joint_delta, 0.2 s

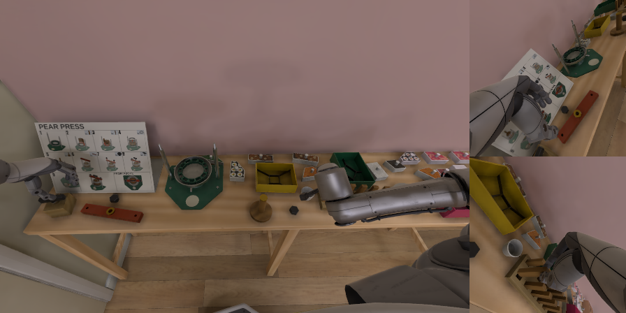R joints 29 78 -80 130 6 -89 88, 436 -458 974, -15 -48 -87, 96 -29 0, 0, tips 16 37 134, 18 58 135, 7 48 69, -11 45 61. L joints 53 83 -73 107 94 -31 -13, 606 400 1058, 0 0 -100, -72 70 0, 48, tips 13 -18 134, 24 -83 136, 6 -83 135, -11 -84 131. Torso joints 902. Base. Head -15 48. Camera 130 -21 1599, 64 -17 -75, -26 -97 0

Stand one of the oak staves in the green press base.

R539468480544486463455500t504533485i507468482m500501499r500502499 L501500500499501499499501t500500500i500500500m500500500r500499500 B500500500 E501500
